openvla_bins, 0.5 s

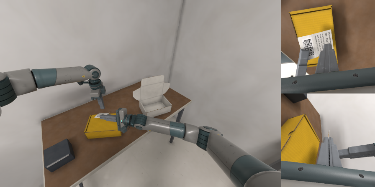R -243 149 694, -94 -3 33, -4 -97 -22, 0. L -259 92 741, 0 79 61, -10 -61 79, 0. Base. Camera 704, 0 -79 -61

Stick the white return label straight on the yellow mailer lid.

128 161 138 128 128 128 0 126 174 158 128 128 128 1 128 128 128
